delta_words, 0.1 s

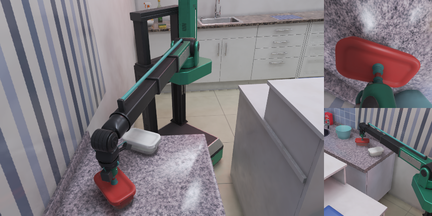R -206 617 569, 0 100 0, 95 0 -32, 0. Camera 673, -3 49 87, 100 6 0

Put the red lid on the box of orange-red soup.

R right 0 open 40
